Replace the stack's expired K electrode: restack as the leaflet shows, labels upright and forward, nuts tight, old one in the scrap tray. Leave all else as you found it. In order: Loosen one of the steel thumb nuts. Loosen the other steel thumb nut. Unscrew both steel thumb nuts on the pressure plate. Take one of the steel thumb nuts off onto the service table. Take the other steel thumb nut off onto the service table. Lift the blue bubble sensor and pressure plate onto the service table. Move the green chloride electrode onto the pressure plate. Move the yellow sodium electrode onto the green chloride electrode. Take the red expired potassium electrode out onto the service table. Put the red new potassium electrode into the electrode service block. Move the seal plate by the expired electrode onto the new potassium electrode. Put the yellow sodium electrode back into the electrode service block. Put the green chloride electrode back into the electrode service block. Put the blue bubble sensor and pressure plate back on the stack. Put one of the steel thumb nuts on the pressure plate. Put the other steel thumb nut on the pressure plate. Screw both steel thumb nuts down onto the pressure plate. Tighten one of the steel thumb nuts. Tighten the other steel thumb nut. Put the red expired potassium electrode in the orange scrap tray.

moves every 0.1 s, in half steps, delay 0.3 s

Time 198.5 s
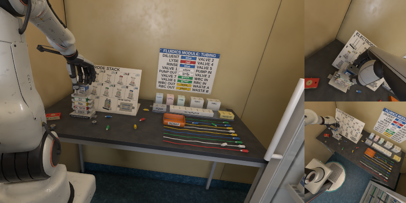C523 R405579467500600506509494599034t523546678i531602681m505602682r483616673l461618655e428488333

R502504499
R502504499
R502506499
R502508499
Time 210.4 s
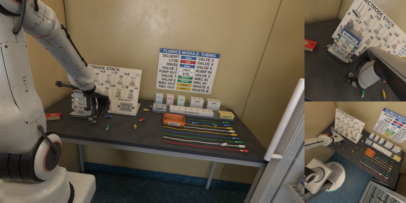C523 R428615447500600499508501600036t521538676i530595678m505595678r482596673l461598655e429488331

hold
hold
R500512500t500505500i500496500m500495500r500495500l500494500
R502526499
R502530499500502500500i500495500m500494500r500495500l500494500
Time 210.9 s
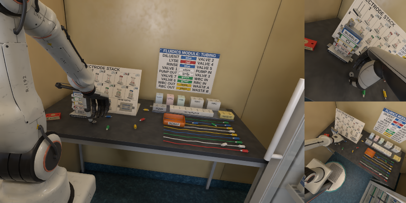C523 R428615446500600499508501600036t521538676i530595678m505595678r482596673l461598655e429488331

R502522499t500504500i500495500m500494500r500494500l500494500
R502514499i500495500m500494500l500494500
R502506499t500503500i500495500m500494500r500494500l500494500
Rt500504500i500495500m500494500r500494500l500494500
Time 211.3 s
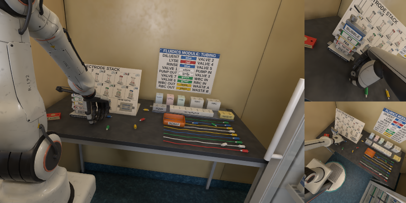C523 R428620447500600499509501600025t521543676i530590678m505589678r482590673l461592655e429488335

Rt500499500i500495500m500499499r500494500l501494500
Ri500495500r500494500l501494500
Rt500505499i500499499m500497499l500498500
Rt501512497i500498498m500495499
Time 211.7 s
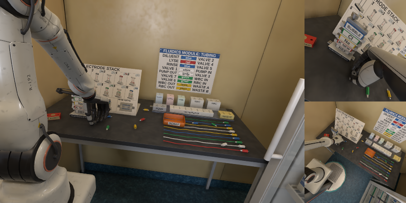C523 R428621447500600500509500600017t522546677i530584678m505584679r482582673l460583655e429488336

hold
Ri500496499
Rt500510498i500495499m501495498
R502496499
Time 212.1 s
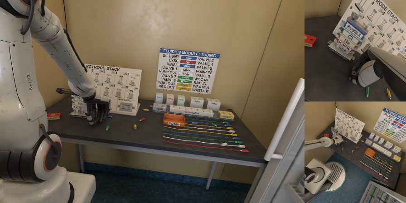C523 R428621447500600499509500600015t522547676i530583678m505583678r482578673l461580655e429488336

R502492499
R500468500t500511497
R500440500
R500414500t500512496i499495498m500494497
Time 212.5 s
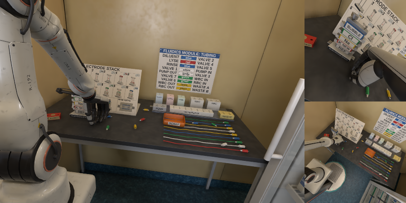C523 R428621447500600499510500600015t522547677i530582678m506583678r482578673l461580655e429488336

R500402500t500513496i499494498
R496396505t500514496i499493498m501493498
R490396511m501493498
R480404525
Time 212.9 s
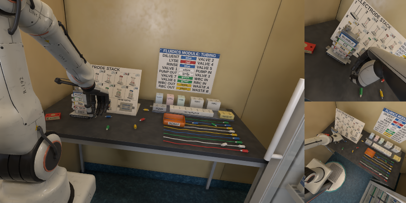C523 R428607447500600500510500600014t522547676i530583678m505583678r482577673l461580655e429488327

R471412540
R460424556
R454436565
R450448567
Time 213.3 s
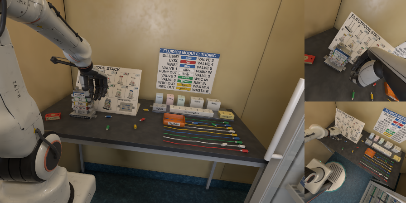C523 R425586450500600500510500600014t522547676i530582678m506583679r482577673l461580655e429488319

R453462561
R466496543
R485528521
R495526508
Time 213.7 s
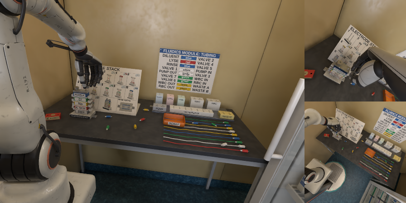C523 R415573464501600499510501600014t522547676i530582678m506583679r482577673l461580655e429488329

R500508500
hold
hold
Ri500494498m500492496
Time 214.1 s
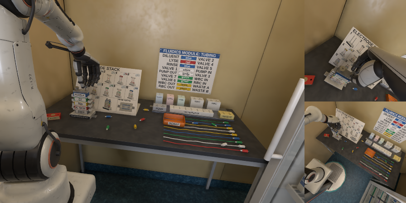C523 R411577469500600499509501600014t522547676i530582678m506583679r482577673l461580655e428488337

R502500496
R502502496
R501504497
R501508497
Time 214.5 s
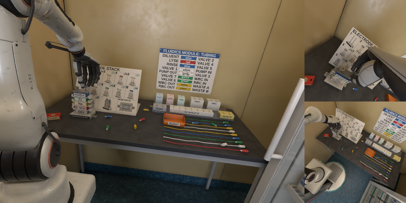C523 R411577469500600499509500600014t522547676i530582678m505583678r482577673l461580655e428488336

R501510497
R502508499
R502508499
R502508499
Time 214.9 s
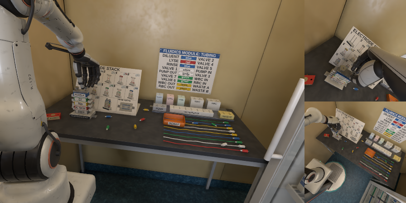C523 R411578469500600499510501600014t522547676i530582678m505582678r482577673l461580655e428488336

R501506497
R501502497
hold
hold
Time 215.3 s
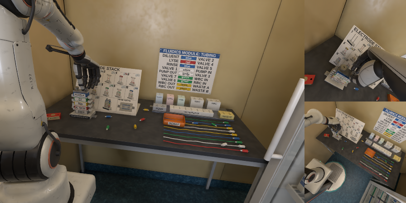C523 R411580469500600499509501600014t522547676i530582678m505583678r482577673l461580655e428488337

Rt500507498i500497499m501496498
Rt500499500i500499500m500499500
Ri500501500m500501500r500501500l500501500
Rt500499500i500502500m500501500r500502500l500502500
Rt500498500i500502500m500502500r500503500l500503500
R501494497t500497500i500503500m500503500r500504500l500504500
R498476497500502500500t500492500i500508500m500510499r500512500l500509500
R494462490501504502500t500488500i500513500m500515499r500519500l501513500
R478470469500514504500t500485500i499517500m500516500l501517500
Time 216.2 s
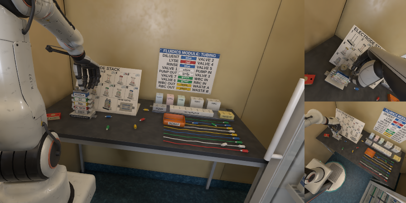C523 R411580469500600499509500600018t522545677i531585678m505585679r482579673l461582655e428488337

R460488447500524507500t499484500i499517500m501516500r500518500l500517500
R444498431499532510500t500487500i500514500m501512500r500515500l500518500
R439500423498536511500i500508500r500512500l500514499
R443500429498534511500t500497500m500503500
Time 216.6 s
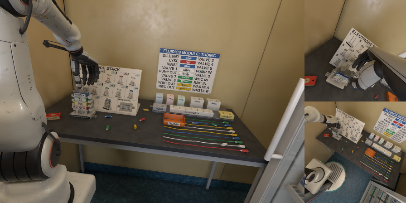C523 R409575466498600500515500599046t522533677i530599678m505601678r482598673l461597656e428488333

R457500447495524508500
R476502470496512505500
hold
hold
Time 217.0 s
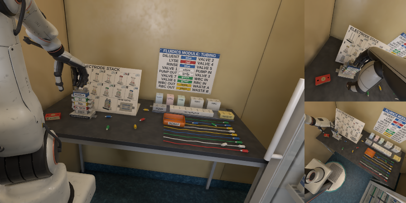C523 R396575451491600502539501592071t522520677i530612678m506613678r482613673l461616655e431488323

hold
Rt498489500i500511500m500489500r500513500l503496502
Rt498486500i500517500m499491503r501518500l502512497
Ri500515500m499491503r501518499l501516496
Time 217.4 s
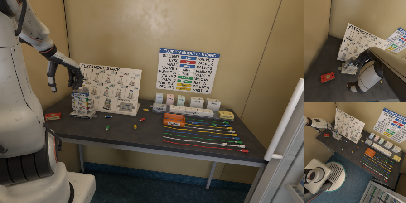C523 R393575447489599502544503590072t521520677i530613678m506613678r482614673l461617655e432488322

Rm499491502r500515499l500516496
Rm500490501r500511499
Rm500489500r500508500l499506498
Rm501488499r500506500l498507497
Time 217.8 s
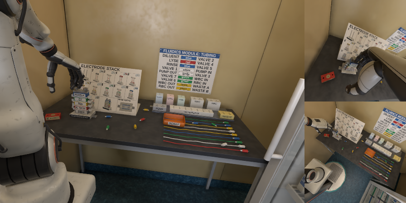C523 R393575447489599501544504590088t519507677i530629678m505604681r483631673l463627653e432488322

Rm501487498r500505500
Rm501488497r499505500
R502498499l500502500
Rr500502500
